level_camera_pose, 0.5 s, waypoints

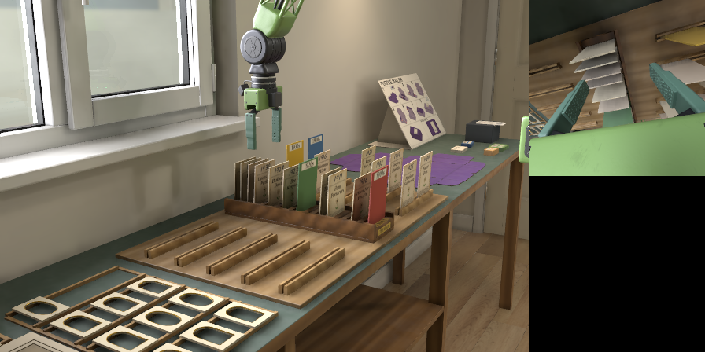R -5 295 1570, 0 100 1, 56 0 83, 104. Camera 489, 0 24 97, 100 2 0
R499574643500600501556500583104

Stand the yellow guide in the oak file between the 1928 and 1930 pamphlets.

R520575680500600500556500583104
